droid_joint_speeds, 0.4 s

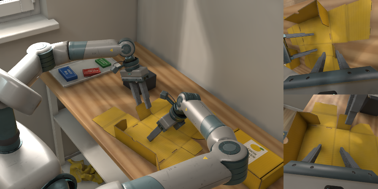R joints 94 27 -100 88 -70 56 -35, 660 0 19, 0 50 -87, 100 -1 0, 81. L joints 90 33 -85 77 -73 78 -137, 712 126 64, 0 -42 -91, 0 91 -42, 43. Torso joints 535. Base. Camera -234 -704 1034, 60 54 -59, 68 -73 3

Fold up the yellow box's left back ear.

[0.00, 0.00, 0.00, 0.00, 0.00, 0.00, 0.00, 0.36, -0.01, -0.22, -0.05, -0.04, -0.11, -0.05, 0.17, 0.86, 0.000, 0.000, 0.000, 0.000]
